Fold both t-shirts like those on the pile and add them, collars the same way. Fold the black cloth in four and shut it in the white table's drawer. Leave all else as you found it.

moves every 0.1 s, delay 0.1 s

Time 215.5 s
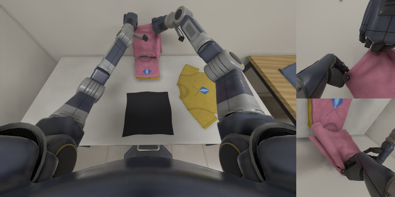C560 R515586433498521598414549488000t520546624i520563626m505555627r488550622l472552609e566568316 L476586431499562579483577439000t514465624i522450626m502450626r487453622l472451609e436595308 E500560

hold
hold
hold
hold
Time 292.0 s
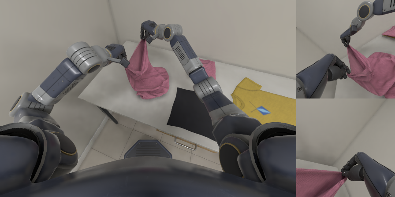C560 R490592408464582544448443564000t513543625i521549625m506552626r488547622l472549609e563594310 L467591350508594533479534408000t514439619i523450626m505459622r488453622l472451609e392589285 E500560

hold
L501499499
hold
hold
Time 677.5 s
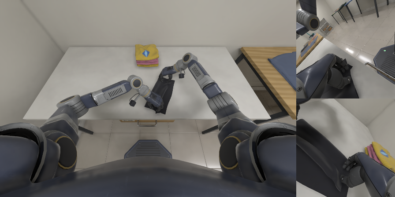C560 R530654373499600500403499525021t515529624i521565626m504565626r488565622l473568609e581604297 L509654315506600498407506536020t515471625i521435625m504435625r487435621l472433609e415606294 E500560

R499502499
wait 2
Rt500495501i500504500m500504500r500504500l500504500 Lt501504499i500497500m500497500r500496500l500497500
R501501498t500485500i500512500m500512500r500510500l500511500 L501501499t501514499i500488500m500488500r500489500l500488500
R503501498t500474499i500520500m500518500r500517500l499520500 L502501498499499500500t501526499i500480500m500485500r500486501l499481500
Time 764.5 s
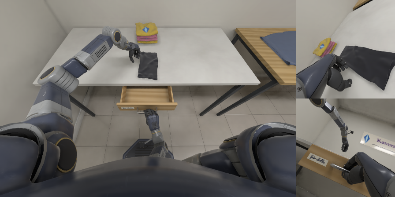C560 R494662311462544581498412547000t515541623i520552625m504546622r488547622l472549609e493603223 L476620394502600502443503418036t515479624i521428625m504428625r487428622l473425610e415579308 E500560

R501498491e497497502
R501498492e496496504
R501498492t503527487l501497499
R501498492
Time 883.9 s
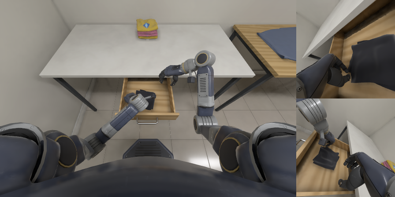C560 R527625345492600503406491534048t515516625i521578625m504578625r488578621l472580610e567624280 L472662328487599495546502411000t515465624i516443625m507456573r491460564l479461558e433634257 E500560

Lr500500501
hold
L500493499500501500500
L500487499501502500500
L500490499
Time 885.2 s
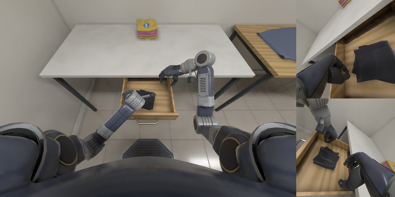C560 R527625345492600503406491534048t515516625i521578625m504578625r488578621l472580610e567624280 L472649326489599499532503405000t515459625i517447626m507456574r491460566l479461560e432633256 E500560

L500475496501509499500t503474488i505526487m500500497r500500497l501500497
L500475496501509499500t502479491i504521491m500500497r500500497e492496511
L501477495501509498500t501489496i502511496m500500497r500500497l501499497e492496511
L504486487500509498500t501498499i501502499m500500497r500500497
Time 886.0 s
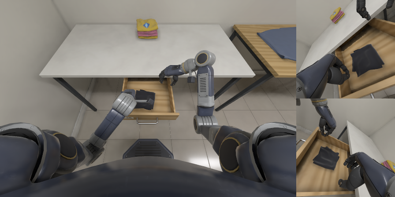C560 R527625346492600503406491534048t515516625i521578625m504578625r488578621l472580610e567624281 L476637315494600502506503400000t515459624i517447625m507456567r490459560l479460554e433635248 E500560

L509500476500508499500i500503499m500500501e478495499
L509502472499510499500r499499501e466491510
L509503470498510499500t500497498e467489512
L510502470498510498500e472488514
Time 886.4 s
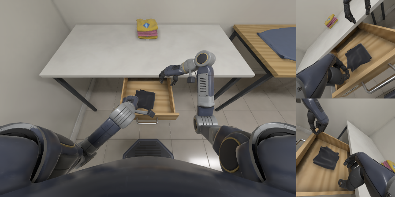C560 R527625346492600503406491534048t515516625i521578625m504578625r488578621l472580610e567624280 L480638306496600503494502400000t515459624i517447625m507456568r490459560l479459554e425633249 E500560

L511502470498510498500e477489513
L510502470499510499500
L510501471499509499500
L510501471499509499500
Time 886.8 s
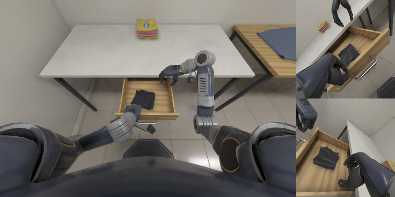C560 R527625346492600503406491534048t515516625i521578625m504578625r488578621l472580610e567624280 L484639293498600502479501402000t515459623i517447625m507456568r490458560l478459554e414628254 E500560

L510501471499510499500
L509504475499509499500e492490519
L507512485499505499500e490488520
L504519493e489487518
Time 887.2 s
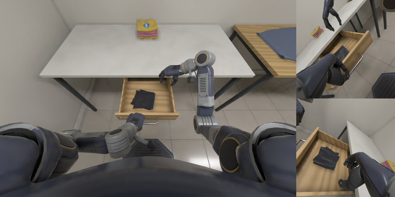C560 R527625346492600503406491534048t515516625i521578625m504578625r488578621l472580610e567624281 L489642282500600501466501406000t515459623i517447625m507456568r490458560l478459554e409623263 E500560

L502522496e490487518
L502522497e493488520
L502521497e496489517
L502521497e497492512
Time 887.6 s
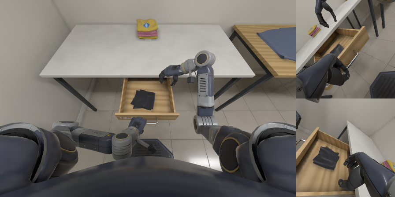C560 R527625346492600503406491534048t515516625i521578625m504578625r488578621l472580610e567624280 L490650280500600500466500406000t515459623i517447625m507456568r490458560l478459554e406619269 E500560

L502521497e499493513
L502521497e502494514
L502521497e502496510
L502519497e502497507
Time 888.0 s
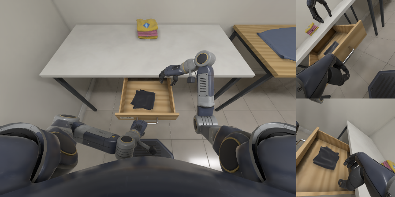C560 R527625346492600503406491534048t515516625i521578625m504578625r488578621l472580610e567624280 L491660279500600500466500406000t515459623i517447625m507456568r490458560l478459554e406616275 E500560

L501510498e501498505
hold
hold
hold
hold
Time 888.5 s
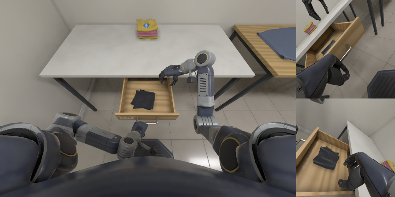C560 R527625345492600503406491534048t515516625i521578625m504578625r488578621l472580610e567624280 L491663279500600500466500406000t515459623i517447625m507456568r490458560l478459554e407615277 E500560

hold
L501500499
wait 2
L500500502
L499500505501499499500
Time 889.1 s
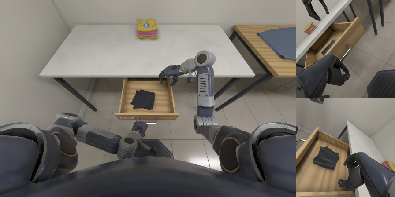C560 R527625346492600503406491534048t515516625i521578625m504578625r488578621l472580610e567624280 L491664279500600500466500406000t515459623i517447625m507456568r490458560l478459554e407615277 E500560

L499500507
L500500506501500500500
L500499506501500500500
L500499506501499499500
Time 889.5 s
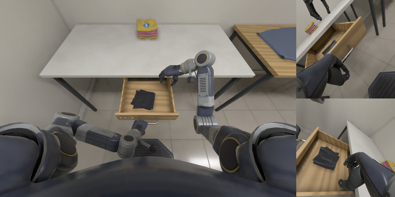C560 R527625346492600503406491534048t515516625i521578625m504578625r488578621l472580610e567624280 L491664282500600501467501406000t515459623i517447625m507456568r490458560l478459554e406614277 E500560

L500500506501499499500
L499500507502499500500
L499500510502499500500
L500500513502499499500
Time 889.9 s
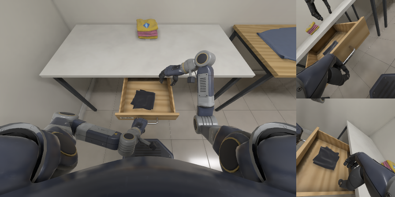C560 R527625345492600503406491534048t515516625i521578625m504578625r488578621l472580610e567624280 L491664285501600503468503405000t515459623i517447625m507456568r490458560l478459554e406614277 E500560

L500500515503499499500
L500499518
L500499518502499500500
L500499517503498499500t501496499
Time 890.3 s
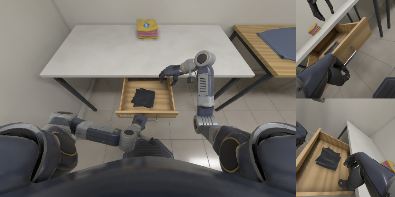C560 R527625346492600503406491534048t515516625i521578625m504578625r488578621l472580610e567624281 L491664292502600506469506405000t514461623i517450625m507456568r490458560l478459554e404612278 E500560

L499500516503498499500
L499500517503499499500i500499500
L499499518503499500500
L499499518503498500500
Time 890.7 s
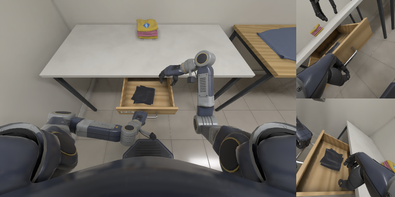C560 R527625346492600503406491534048t515516625i521578625m504578625r488578621l472580610e567624281 L491664298503600509470510405000t515461624i517450624m507456568r490458560l478459554e404612278 E500560

L500500517
L500500517502499499500
L499499516503499499500t500496499
L499499517503498499500
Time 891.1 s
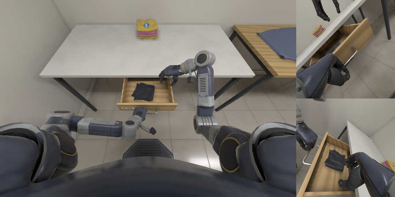C560 R527625346492600503406491534048t515516625i521578625m504578625r488578621l472580610e567624281 L491664305503599512472513405000t515461624i517450624m507456568r490458560l478459554e403611279 E500560

L499500517503498500500t500497498
L500500517503498500500
L499499517i500498501
L499499517502499499500
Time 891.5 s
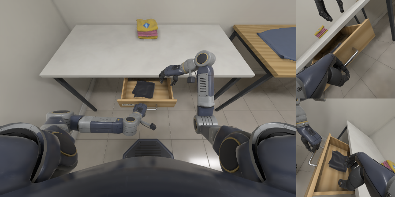C560 R527625346492600503406491534048t515516625i521578625m504578625r488578621l472580610e567624281 L491664313504599517474517405000t514461623i517450624m507456568r490458560l478459554e403611279 E500560

L499499517503499499500
L500499517503498499500e501498504
L500499517503498499500i500498500
L500499517503499499500
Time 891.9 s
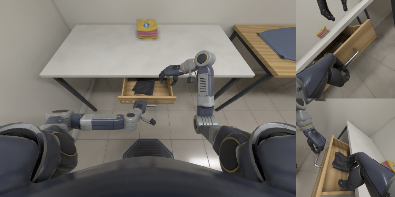C560 R527625346492600503406491534048t515516625i521578625m504578625r488578621l472580610e567625281 L491664319505598520476520405000t514462623i518451625m507456568r490458560l478459554e404610280 E500560

L499499517503499500500
L499499516503499500500i500497501
L500499516503498499500t500497499
L500499517
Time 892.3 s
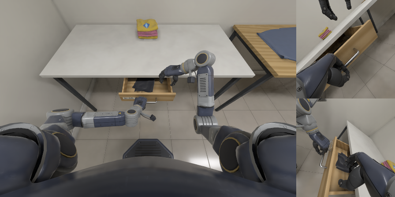C560 R527625346492600503406491534048t515516625i521578625m504578625r488578621l472580610e567625280 L491664325505597523477524406000t514462623i518450624m507456568r490458560l478459554e404610281 E500560

L500499517502499499500
L500499517503499500500
L500499517503499500500e503499505
L499499516503499499500e502497506
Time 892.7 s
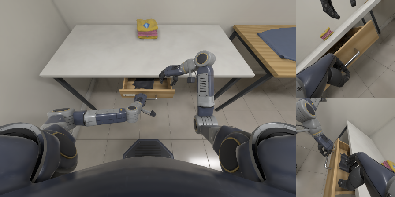C560 R527625346492600503406491534048t515516625i521578625m504578625r488578621l472580610e567625280 L491664332505596526479527406000t514462623i518450624m507456568r490458560l478459554e405611281 E500560

L499499516503498499500
L500499517
L500499517502499499500
L499499517503499499500
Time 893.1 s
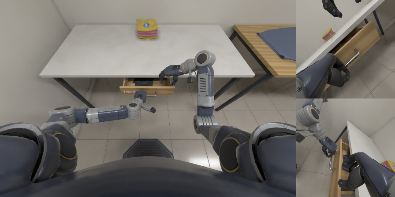C560 R527625346492600503406491534048t515516625i521578625m504578625r488578621l472580610e567624281 L491664340506595530481530407000t514462623i518451624m507456568r490458560l478459554e407610284 E500560

L499499516503498499500
L499499516503498499500
L500499517
L500499517503499500500i500497501e505498507
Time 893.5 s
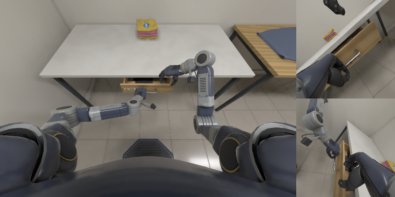C560 R527625346492600503406491534048t515516625i521578625m504578625r488578621l472580610e567624281 L491664347507594533483534408000t514462623i518451624m507456568r490458560l478459554e408611284 E500560

L499499517503498500500e505498506
L499498515502498499500e504499505
L499498510
L499499504501500500500
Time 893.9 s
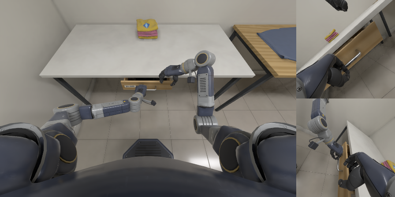C560 R527625345492600503406491534048t515516625i521578625m504578625r488578621l472580610e567624280 L491664353506593536484537408000t514462623i518450624m507456568r490458560l478459554e410610286 E500560

hold
hold
L500499502
L500499504501499500500
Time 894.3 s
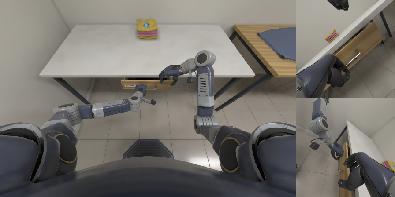C560 R527625345492600503406491534048t515516625i521578625m504578625r488578621l472580610e567624280 L491664354506593537484537409000t514462623i518450625m507456568r490458560l478459554e410610286 E500560

L500499506
L500499506501500500500
L499499506502500499500
L499499506
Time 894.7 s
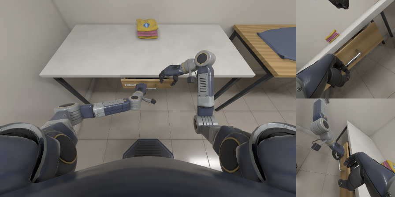C560 R527625345492600503406491534048t515516625i521578625m504578625r488578621l472580610e567624280 L491664356506592538484538409000t514462623i518450624m507456568r490458560l478459554e410610287 E500560

L499499506501500500500
L500498506
L500498506502500500500
L499499506
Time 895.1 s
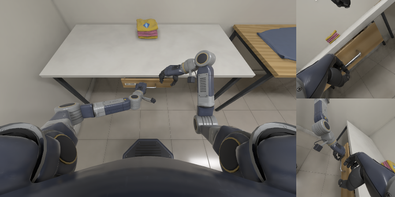C560 R527625345492600503406491534048t515516625i521578625m504578625r488578621l472580610e567624280 L491664358507592540484540410000t514462623i518450624m507456568r490458560l478459554e411610287 E500560

L499499505
L499499506501499500500
L499499506
L499499506501500500500
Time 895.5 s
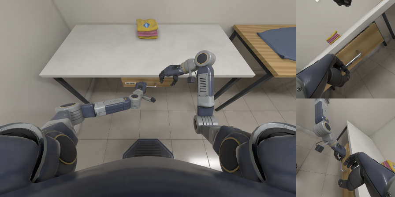C560 R527625345492600503406491534048t515516625i521578625m504578625r488578621l472580610e567624281 L491664360507591541485541410000t514462623i518450624m507456568r490458560l478459554e411610287 E500560

L499499506502500500500
L499499506
L499499506
L499499506501499500500
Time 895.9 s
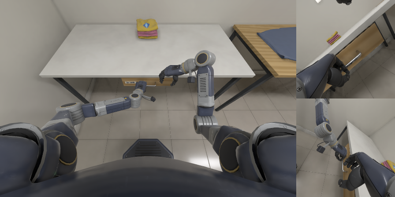C560 R527625345492600503406491534048t515516625i521578625m504578625r488578621l472580610e567624281 L491664362507590542484543411000t514462623i518451624m507456568r490458560l478459554e412611287 E500560

L499499506502499500500
L499499506e502497504
L499499506501500499500
L499499506
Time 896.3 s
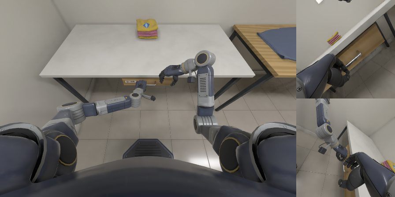C560 R527625345492600503406491534048t515516625i521578625m504578625r488578621l472580610e567625280 L491664364507590544485544412000t514462623i518451624m507456568r490458560l478459554e413610288 E500560

L499499506501500500500
L499499506502500500500
L499499506
L499500507501499500500
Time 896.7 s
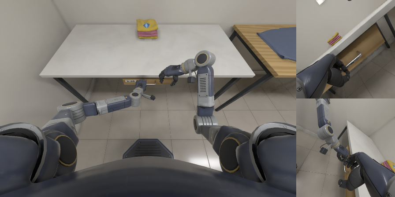C560 R527625346492600503406491534048t515516625i521578625m504578625r488578621l472580610e567625281 L491664366508589545485546412000t514463623i519452624m507456568r490458560l478459554e413610289 E500560

L499500509501499500500t501496499
L499500499500500500500i500492502
Lt501495498
hold
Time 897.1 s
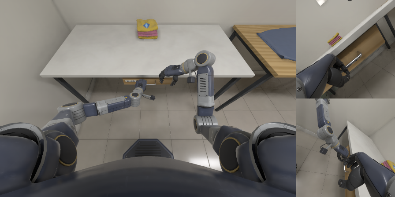C560 R527625346492600503406491534048t515516625i521578625m504578625r488578621l472580610e567624281 L491664366509589546485546413000t514463623i519452624m507456568r490458560l478459554e413611288 E500560

hold
L500500501
hold
hold
hold
hold
Lt500497499
hold
hold
hold
hold
hold
hold
hold
hold
hold
hold
Lt501498499
hold
hold
hold
hold
hold
hold
hold
hold
hold
hold
hold
hold
hold
hold
hold
hold
hold
Lt500497499
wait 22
Lt501497500
hold
hold
hold
hold
hold
hold
hold
hold
hold
hold
hold
Le504510491
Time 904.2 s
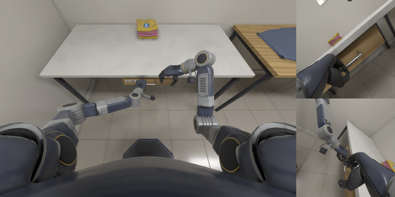C560 R527625346492600503406491534048t515516625i521578625m504578625r488578621l472580610e567625281 L491664366509589546485546413000t514463623i519452623m507456568r490458560l478459554e413611288 E500560

Le507521480
L500500501501499500500e510524475
Le513523475
Le515522475
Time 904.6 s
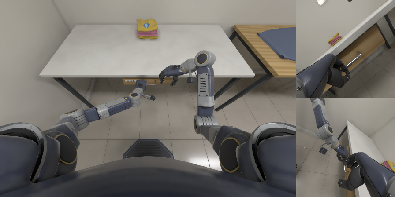C560 R527625346492600503406491534048t515516625i521578625m504578625r488578621l472580610e568625281 L491664366508588546485547413000t514463623i519452623m507456568r490458560l478459554e415618281 E500560

Le517520475
Le519518476
Le520516478
Le520514481
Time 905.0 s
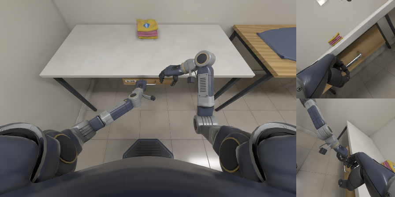C560 R527625346492600503406491534048t515516625i521578625m504578625r488578621l472580610e567625281 L491664366508588546485547413000t514463623i519452623m507456568r490458560l478459554e422627269 E500560

Le520511483
R501499498500501500500t500495500i500505500m500506500r500506500l500506500 L499500498499500501500t501499500i500493503l501501501e518509483
R504499495500503501500t500486500i500514500m500514500r500514500l500514498 L498499488498501501500t500513502i498479506m500500502r500500502l500500501
R507499493501505501500t500483500i500517500m500517500r500516500l500515496 L497498478498501501500t500533502i498461504m500501505l501502503
